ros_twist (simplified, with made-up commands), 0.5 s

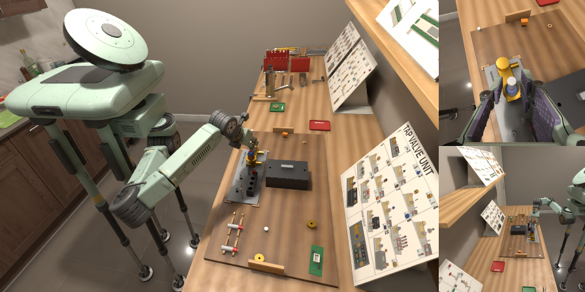R 564 73 133, 21 60 -78, 94 -33 -1, 30. Base. Camera 723 -694 727, -28 75 -60, 96 26 -12

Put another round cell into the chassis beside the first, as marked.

twist: {linear: {x: 0.002, y: 0.006, z: 0.017}, angular: {x: -1.07, y: 0.48, z: -0.28}}
gripper: {position: 0.030}
cmd_vel: {linear: {x: 0.000, y: 0.000}, angular: {z: 0.000}}
